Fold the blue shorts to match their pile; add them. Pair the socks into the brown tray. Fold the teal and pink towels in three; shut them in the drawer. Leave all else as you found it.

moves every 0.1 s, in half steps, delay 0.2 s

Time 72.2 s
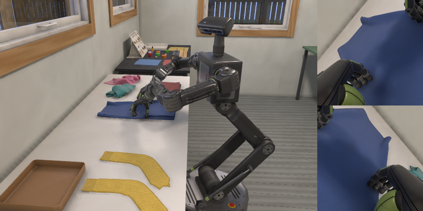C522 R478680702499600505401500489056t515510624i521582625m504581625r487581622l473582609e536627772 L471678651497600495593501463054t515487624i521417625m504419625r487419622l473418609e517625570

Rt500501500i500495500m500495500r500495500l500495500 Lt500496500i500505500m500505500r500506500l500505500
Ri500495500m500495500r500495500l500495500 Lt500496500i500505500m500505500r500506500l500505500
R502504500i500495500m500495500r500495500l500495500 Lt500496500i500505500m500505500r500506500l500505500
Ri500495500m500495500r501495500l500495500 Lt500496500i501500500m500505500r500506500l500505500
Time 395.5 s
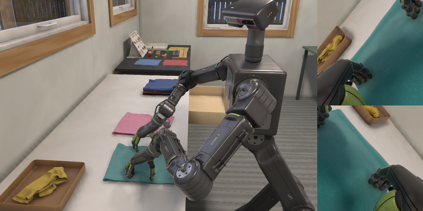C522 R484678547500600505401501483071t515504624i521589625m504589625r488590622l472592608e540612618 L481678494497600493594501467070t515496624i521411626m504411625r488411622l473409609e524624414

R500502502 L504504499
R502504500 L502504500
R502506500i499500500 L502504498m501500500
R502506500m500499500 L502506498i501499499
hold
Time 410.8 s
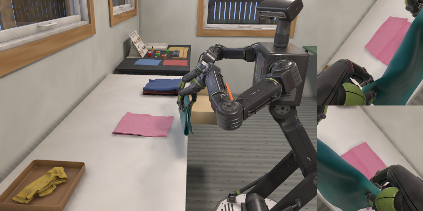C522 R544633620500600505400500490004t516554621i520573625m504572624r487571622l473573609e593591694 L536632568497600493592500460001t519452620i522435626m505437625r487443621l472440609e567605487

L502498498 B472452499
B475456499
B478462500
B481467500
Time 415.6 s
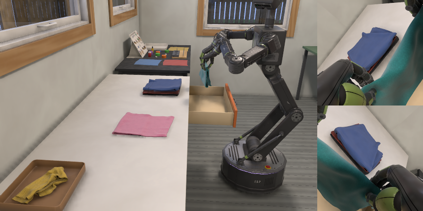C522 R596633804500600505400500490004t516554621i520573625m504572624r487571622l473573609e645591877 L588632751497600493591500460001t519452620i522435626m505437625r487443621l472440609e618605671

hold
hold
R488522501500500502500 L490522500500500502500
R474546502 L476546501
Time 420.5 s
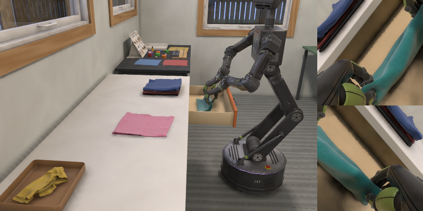C522 R606700801494600506401495488004t516554621i520574625m504572624r487571622l473573609e659627870 L599698748492599494592505460001t519452619i522435626m505437625r487443621l472441609e642634668

R510506498 L510506498
R510506498 L510506498
R510506500 L510506500
R510506500500500498500 L510506500
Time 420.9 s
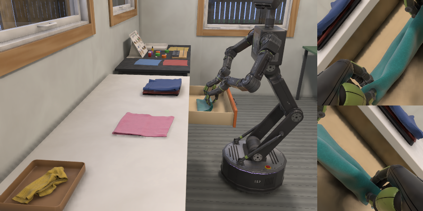C522 R607701800494600506401495488004t516554621i520574625m504572624r487571622l473573609e660628869 L600700748493600494592504460001t519452619i522435626m505437625r487443621l472441609e643634668

R508506498 L510506500
R508506498 L510506500e498498500
R510506498 L510506498
R510506500 L508506498
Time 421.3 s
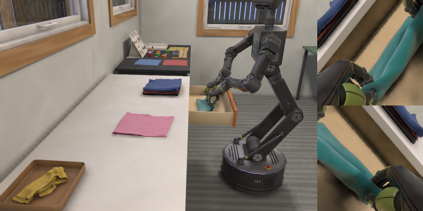C522 R609703800495600505401496489004t516554621i520574625m504572624r487571622l473573609e660628869 L602702748493600494592504460001t519452619i522435626m505437625r487443621l472441609e644635668

R508506498 L510506498500500498500
R508506498 L510506500
R510506498 L510506498
R510506500e498500498 L510506500
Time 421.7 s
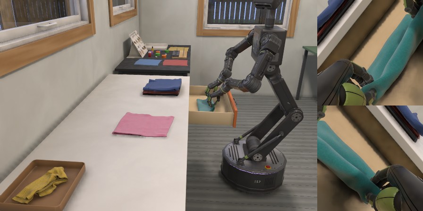C522 R611705800495600505401496488004t516554621i520574625m504572624r487571622l473573609e661629869 L604703747493600494592504460001t519452619i522435626m505437625r487443621l472441609e644635668

R508506500 L510506498
R508506498500500498500 L508506498
R510508498 L508506498500500498500
R508508500 L510506500
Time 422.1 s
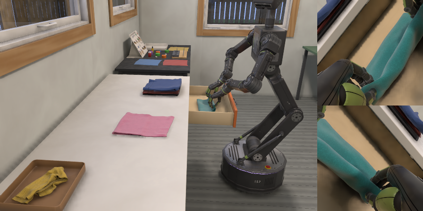C522 R612707800495600505401496488004t516554621i520574625m504572624r487571622l473573609e661630868 L606705747493600494592504460001t519452619i522435626m505437625r487443621l472441609e645636667

R508506500502500498500 L508508500500500498500
R508506498 L508508498
R508508498500500498500 L508506498500500498500
R508508498 L508506498
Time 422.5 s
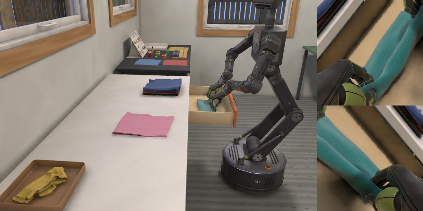C522 R614709800497600506401498488004t516554621i520574625m504572624r487571622l473573609e662631868 L607707747495600494592502460001t519452619i522435626m505437625r487443621l472441609e646637668

R506506501 L506506501
R508506500500500498500 L508508500500500498500
R508508500 L508508500
R508508498500502498500 L508506500502500498500
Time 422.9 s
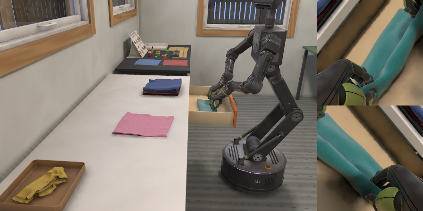C522 R615711799498600505401498488004t516554621i520573625m504572624r487571622l473573609e663632868 L608709747496600494592501460001t519452619i522435626m505437625r487443621l472441609e647637668

R506506499 L506506499
hold
hold
hold
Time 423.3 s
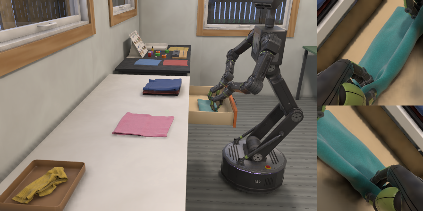C522 R616712799499600505401500489004t516554621i520573625m504572624r487571622l473573609e663633867 L610711747497600494592500460001t519452620i522435626m505437625r487443621l472441609e648638668

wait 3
R502498500
hold
hold
Rt502519488i500486497m500493499r500501500 L502496500t500483491i498519493m500509496r500498501l500499500
R502496500t500498499i500493499m500499500r500505500l500504500 Lt498501500i498506498m499499499r500490501l499491501
Rt499473504i500503501m500506501r500509500l500508500 L502496500498500500500t497525505i499491500m499487500r500484501l500483501
R502494502500498500500t499460504i501508501m500509501r500509500l500508500 L502496500t497535505i500484500m500483500r501483500l501480500
Rt499461502i501510501m500509501l500507500 Lt497534503i500483500m500485500l501486499
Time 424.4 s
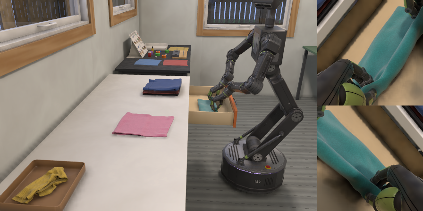C522 R617712799499600505401500489005t516552621i520573625m504572624r487572622l473574609e663633867 L610711746497600494592500460002t518453620i521435626m504436625r487440622l472438610e648638668

R504496499t499480500i500505500m500504500 L502494500t499517500i500491500m500493500r500491499l501492499
R504496499t500495499 Lt500504500i500498500l500497499
L502496500r500496500
R502496502t500501500 L504496501
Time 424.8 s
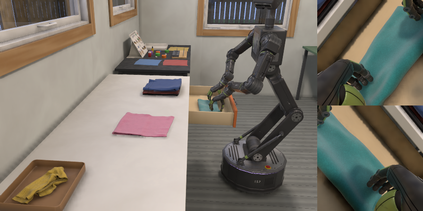C522 R617712799499600505401500488055t515511625i521581626m504582625r487581622l473584609e663632867 L610710746497600493592500460055t515489625i521418626m504419625r488422622l472417610e648638668

Lt500499500
R502496500
hold
hold
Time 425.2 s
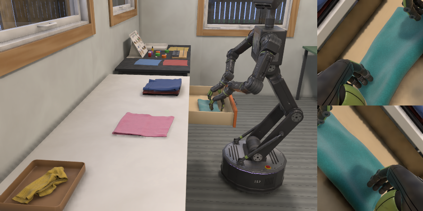C522 R617711799499600505401500488054t515512624i521581626m504581625r487581622l473584609e664632868 L610710746497600494592500460054t515488625i521418626m504419625r488418622l472416609e648637668

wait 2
R502482500t500492500i500508500m500508500r500509500l500505500 L502480500t500508500i500492500m500492500r500492500l501494500
R502466500 L502464500
R502458502e491482512 L502460500
R502460500500500498500l500502499 L502460500l500498499
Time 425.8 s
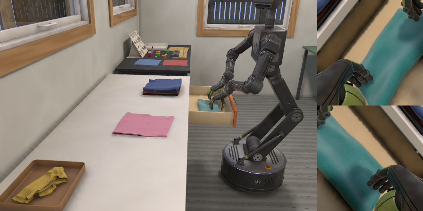C522 R617709799499600505401500488063t515508625i521586626m504586625r487586622l472588609e663632868 L610707746497600494592500460062t515492625i521414626m504414625r488414622l473412609e647637667

R500460500 L500460500500502500500e486484493
R500458500 L500458500
R498448502 L498448498l499497499
R495438503l499504499 L493436497
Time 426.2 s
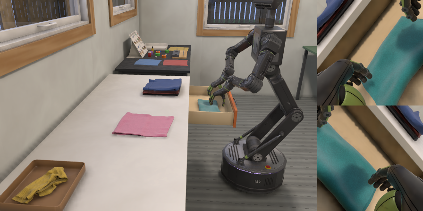C522 R617700799500600505401500489070t515504624i521589626m504589625r487590622l473588610e662628871 L610698746497600494591500460070t515496625i521411626m504411625r488410622l474412609e646634665

R493430506 L491430498
R493430506e485468514 L491430498
R493430504e482466512 L491432498
R491430506e486468511 L491430496
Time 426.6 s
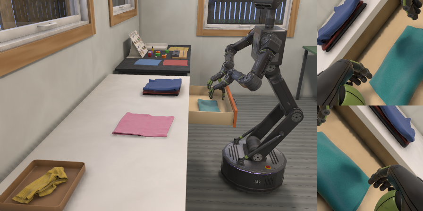C522 R616686800500600505401500488070t515504624i521589626m504589625r487590622l472591609e661623874 L609685746497600494591500460070t515496625i521411626m504411625r488410622l473411609e643630663

R485424506e484466510 L483424498
R479418505e477460507 L478418501
R477416507 L476414501
R477414507 L474414502e461464509
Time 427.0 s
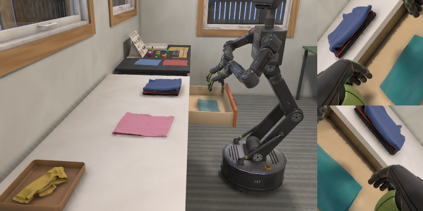C522 R613671801500600505401500489070t515504624i521589626m504589625r487590622l472592608e657616877 L605669745497600494591500460070t515496625i521411626m504411625r488410622l473411609e638625662

R477414505 L474416502e461462511
R479422505 L478422501
R486450503 L488450501
hold
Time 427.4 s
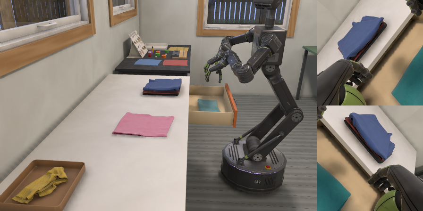C522 R607652803500600505401501489070t515504624i521589626m504589625r487590622l472592608e653607878 L600651746497600494591500460070t515496625i521411626m504411625r488410622l473411609e630618663

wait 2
L502498500
R502498500
B500503500
B500509500
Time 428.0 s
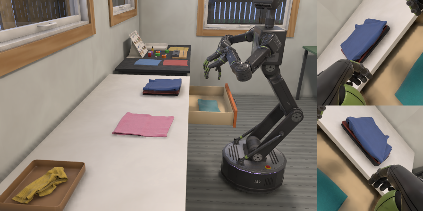C522 R606648803500600505401501489070t515504624i521589626m504589625r487590622l472592608e651604878 L599647746497600494591500459070t515496625i521411626m504411625r488410622l473411609e628615664

B500516500
B500523501
B501529501
B501535501
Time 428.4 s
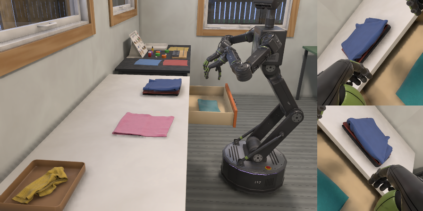C522 R605649800500600505401501489070t515504624i521589626m504589625r487590622l472592608e651604875 L598647743497600493591500459070t515496625i521411626m504411625r488410622l473411609e628615660

B501540501
B501545501
B501549501
B500553502
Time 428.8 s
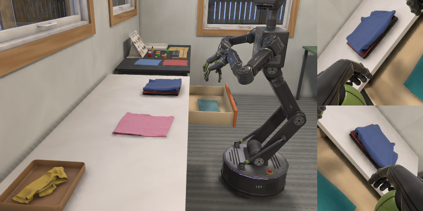C522 R602648785500600505401501488070t515504624i521589626m504589625r487590622l472592608e648604860 L595647728497600494592500460070t515496625i521411626m504411625r488410622l473411609e626615645

B500557502
B501560501
B501563501
B501565502
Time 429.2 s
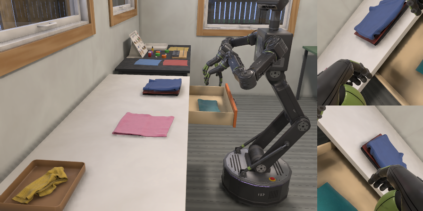C522 R599648762500600505401501488070t515504624i521589626m504589625r487590622l472592608e644604837 L592647704497600494592500460070t515496625i521411626m504411625r488410622l473411609e622615622

B501565502
B501566502
B501566502
B501565502
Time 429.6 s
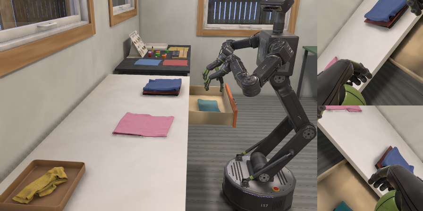C522 R594648733500600505401501487070t515504624i521589626m504589625r487590622l472592608e639604809 L588647676497600494592500461070t515496625i521411626m504411625r488410622l473411609e618615594

B501564501
B501562501
B501559502
B501555502
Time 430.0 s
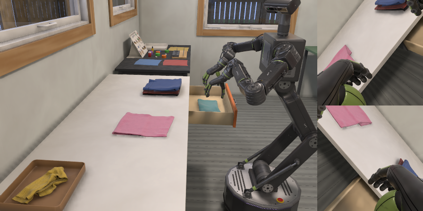C522 R590648704500600505401501487070t515504624i521589626m504589625r487590622l472592608e634604780 L584647647497600494592500461070t515496625i521411626m504411625r488410622l473411609e615615565

B501552501
B501547501
B501542501
B501537501
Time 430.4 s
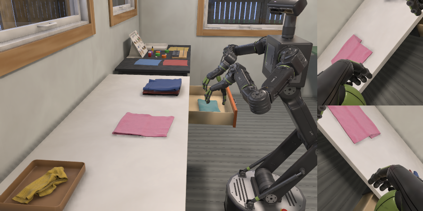C522 R586648679500600505401501486070t515504624i521589626m504589625r487590622l472592608e630604755 L580647622497600494592500461070t515496625i521411626m504411625r488410622l473411609e612615541

B500531501
B500525501
B500519500
B500513500
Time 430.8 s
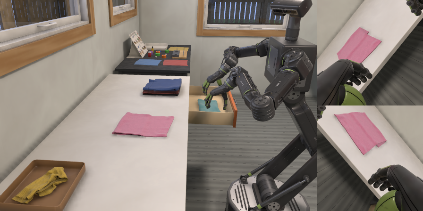C522 R584648662500600505401501486070t515504624i521589626m504589625r487590622l472592608e627603739 L578647605498600494592500462070t515496625i521411626m504411625r488410622l473411609e610615524

hold
B503502500
B509502500
B517505500
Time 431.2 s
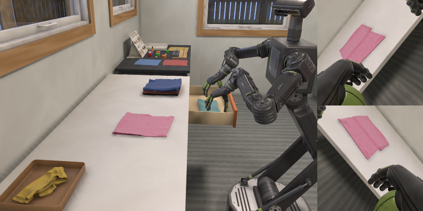C522 R583648656500600505401501486070t515504624i521589626m504589625r487590622l472592608e627603733 L577647599497600494592500462070t515496625i521411626m504411625r488410622l473411609e609615518

B526507500
B533509500
B539511500
B545513500
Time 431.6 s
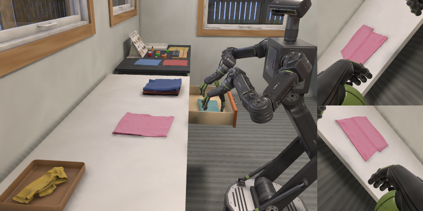C522 R577648656500600505401500486070t515504624i521589626m504589625r487590622l472592608e619604732 L571646599497600493592500462070t515496625i521411626m504411625r488410622l473411609e602615517

B550514500
B554514500
B557515500
B557516500
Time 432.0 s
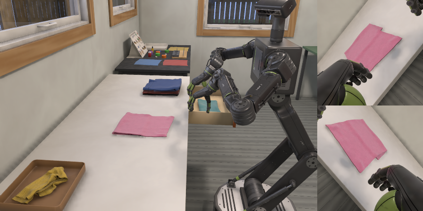C522 R556648652500600505401501486070t515504624i521589626m504589625r487590622l472592608e600604729 L551647595497600494592500462070t515496625i521411626m504411625r488410622l473411609e582615514

B557516500
B556515500
B554515500
B550514500
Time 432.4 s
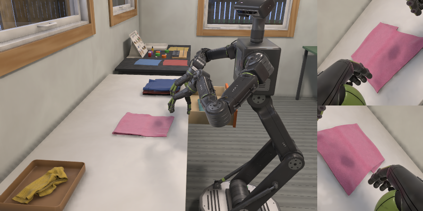C522 R530649649500600505401501486070t515504624i521589626m504589625r487590622l472592608e574604725 L525647591498600494592500462070t515496625i521411626m504411625r488410622l473411609e557615510

B546513500
B540511500
B534509500
B527507500
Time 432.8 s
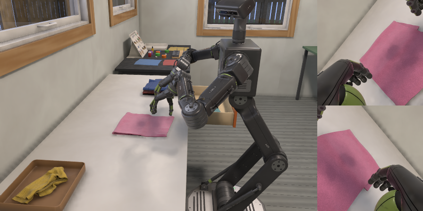C522 R507649645500600505401501486070t515504624i521589626m504589625r487590622l472592608e551604722 L502647588498600494592500462070t515496625i521411626m504411625r488410622l473411609e534615507

B519505500
B511503500
hold
hold
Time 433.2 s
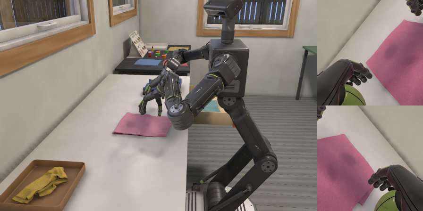C522 R495649643500600505401501486070t515504624i521589626m504589625r487590622l472592608e539604720 L489647586498600494592500462070t515496625i521411626m504411625r488410622l473411609e521615505

hold
hold
hold
hold
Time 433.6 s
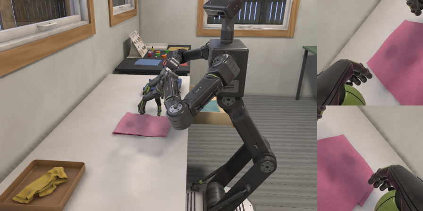C522 R495648643500600505401501486070t515504624i521589626m504589625r487590622l472592608e538604720 L489647586497600494592500462070t515496625i521411626m504411625r488410622l473411609e520615505

hold
hold
R493516504500502500500 L490518509500502500500
R483536506500504500500 L475540516
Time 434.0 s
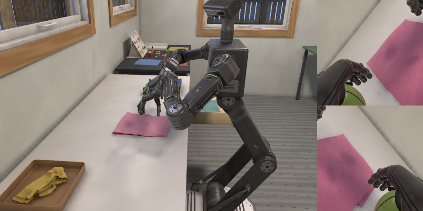C522 R494649643500600505401501486070t515504624i521589626m504589625r487590622l472592608e538604720 L488647586498600494592500462070t515496625i521411626m504411625r488410622l473411609e520615505

R477544507500504502500 L470548521500502500500
R477544509500504502500 L470546521500504502500
R479542509 L471546519500504502500
R481540506500504502500 L473544518
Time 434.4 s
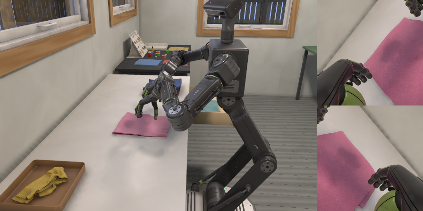C522 R491655644500600505401501488070t515504624i521589626m504589625r487590622l472592608e538607719 L484654589498600493592499461070t515496625i521411626m504411625r488410622l473411609e520618507

R482536504 L479540515500502502500
R488534503 L484536512
R491532504 L486534509
R491530504e502506498 L488530509
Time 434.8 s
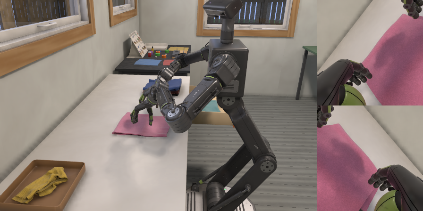C522 R486664646500600506400500491070t515504624i521589626m504589625r487590622l472592608e539611718 L477664593497600493591500459070t515496625i521411626m504411625r488410622l473411609e520622511

R495518503 L493518506
L500506502500500500500
hold
hold
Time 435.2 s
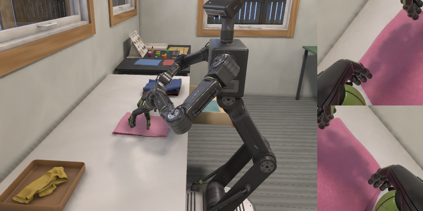C522 R484671646499600505400500490070t515504624i521589626m504589625r487590622l472592608e540612717 L474670595497600494591500458070t515496625i521411626m504411625r488410622l473411609e520625514

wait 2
R502500500 L500500500
R502504500 L500504500
R502508500 L502508500
R500510500 L502510500
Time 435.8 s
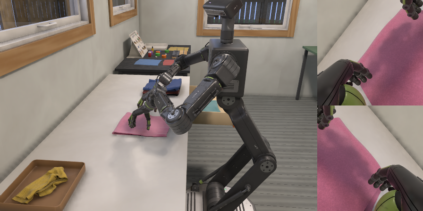C522 R484671647499600506400500491070t515504624i521589626m504589625r487590622l472592608e540612717 L474671595497600493591500458070t515496625i521411626m504411625r488410622l473411609e520625514

R502510498 L502508500
R502510498 L500508500
R502510500498500500500 L500508500
R500508500 L502508500
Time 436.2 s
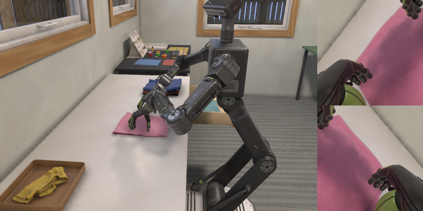C522 R484673646499600506400500491070t515504624i521589626m504589625r487590622l472592608e540614717 L474673595497600493591500458070t515496625i521411626m504411625r488410622l473411609e521626514

R500508500500500500500 L502510500
R502508500 L502510500
R502508500 L502508500
R502508500 L502508500e498498500
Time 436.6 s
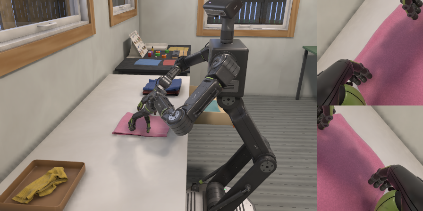C522 R483676646499600505400500491070t515504624i521589626m504589625r487590622l472592608e540615716 L474676595497600493591500458070t515496625i521411626m504411625r488410622l473411609e522627514

R502508500 L502508500
R502508500 L502508500
R502508500 L502510500
R502496500 L502496500
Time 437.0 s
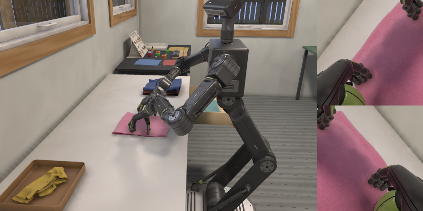C522 R484678646500600505400500490070t515504624i521589626m504589625r487590622l472592608e541616716 L474678595497600494591500458070t515496625i521411626m504411625r488410622l473411609e522627514

Lt500496500i500501500m500501500r500505500l500503500
Lt500491500i500504500m500503500
L502500500t500488500i500506500m500504500r500505500
Lt500489500i500507500m500505500r500504500l499500499
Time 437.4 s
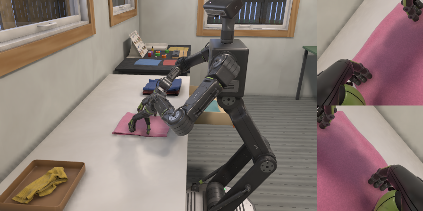C522 R484678646499600505400500490070t515504624i521589626m504589625r487590622l472592608e541616716 L474677595497600494591501458069t515495625i521411626m504411625r488411622l473412610e522627514

Lt501491499i500508500m500506500r500505500l499502498
R500498500 Lt500512500i500495500m500495500r500494500l499493498
R500502500 L502504498i500492500m500492500l499490497
R500504500 L502506498i500491499m500491500l500494499
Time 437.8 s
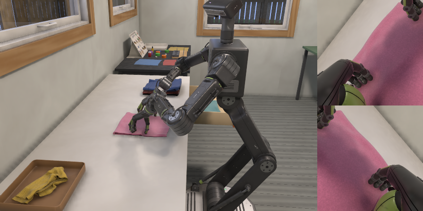C522 R484678646499600505400500490070t515504624i521589626m504589625r487590622l472592608e541616716 L474677595497600494591500458049t515481625i521417626m504417625r488418622l473418611e522627514

R502506500 L502508500i500494499l500499500
R502506500 Li501496499l500499500
hold
R502504500 L500506498
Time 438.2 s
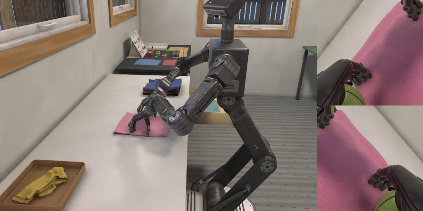C522 R483679646499600505400500490070t515504624i521589626m504589625r487590622l472592608e541616716 L474678595496600494591501458071t515495625i521409625m504410625r488411622l473410609e522627514

R502506500 Lt500500499i501499500
Ri501501500 L502506500i500500501
Lm500499501
Lt500501500
Li501500500
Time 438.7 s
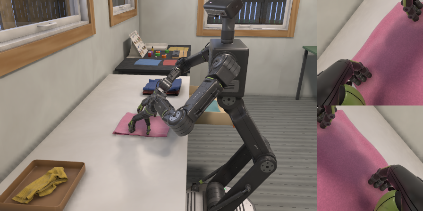C522 R483679646498600505400499490070t515504624i521589625m504589625r487590622l472592608e541617715 L474678595496600494591501458071t515495624i521409625m504409625r488411622l473409609e522627514

Rm500501501 Li501500500
Rt500505500i500496500m500495501r500496500l500495501 Lt500494500i500504500m500504500r500504500l500505501
Rm500495500 Li500505500m500505500
R504506501t500505500i500495500m500495500r500496500l500495500 L502508498t500494500i500505500m500505500r500504500l500505500
Rt500505500i500495500m500495500r500495500l500496500 Lt500495500i500506500m500505500r500504500l500504500
R506506501i500495500m500495500r500495500l500496500 Lt500495500i500506500m500505500r500505500l500504500
Rt500505500i500495500m500495500r500495500l500495500 Lt500495500i500506500m500505500r500505500l500504500
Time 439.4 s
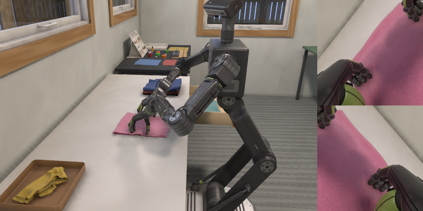C522 R483679646498600505400499490063t515508624i521586625m504586625r487586622l473586609e541617715 L474678595496600494591502458064t515491624i521412625m504412625r488414622l473414609e522627514

Rt500504500i500495500m500495500r500495500l500496500 Lt500496500i500506500m500505500r500505500l500504500
R504508501t500504500i500495500m500495500r500495500l500496500 Lt500496500i500506500m500505500r500505500l500504500
Rt500504500i500495500m500495500r500495500l500495500 Lt500496500m500505500r500505500l500504500
Rt500504500i500495500m500495500r500494500 L505508497i500506500m500505500r500505500l500504500
